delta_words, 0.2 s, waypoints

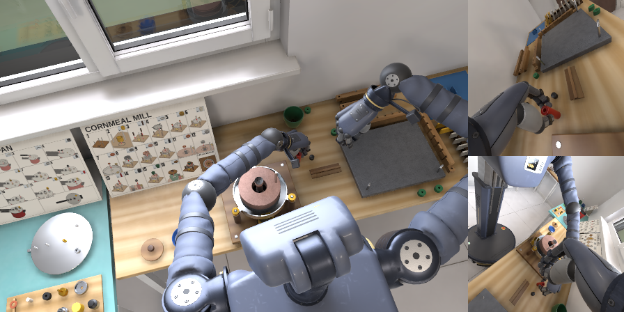R 236 975 557, 0 100 0, -88 0 -47, 0, tips 15 42 124, 24 50 125, 6 50 125, -10 41 60, -21 40 54. L 117 1256 673, 0 100 0, -84 0 -54, 12, tips 15 -34 124, 23 -60 125, 6 -62 125, -10 -40 59, -21 -40 53. Base. Camera 1307, -8 88 48, 100 9 0

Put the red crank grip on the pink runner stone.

R open 1t500503499i499498500m500499500r500500500l500500500 L up 10 close 12t502482493i499508497m500509496r500499499l500499499 B500500500
